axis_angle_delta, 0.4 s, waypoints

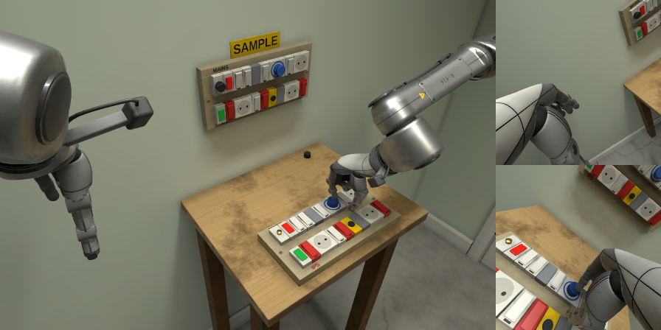R 499 -137 70, 1 0 -100, 100 4 1, 18, tips 15 26 134, 16 74 135, 7 46 79, -11 44 71. L 502 365 315, 0 0 -100, -100 0 0, 104, tips 9 10 133, 25 -112 135, 6 -113 135, -11 -113 131. Base. Camera 140 355 605, 67 -43 -60, -56 -83 -2

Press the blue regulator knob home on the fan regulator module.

right position: -0.1 0.0 -0.9; rotation: -0.21 0.98 0.01 0.4; gripper: 1.9; thumb: 0.0 -0.1 0.0; index: 0.1 0.2 0.1; middle: 0.0 0.0 0.0; ring: 0.0 0.0 0.0
left position: 0.0 0.0 0.0
base: 0.0 0.0 0.0
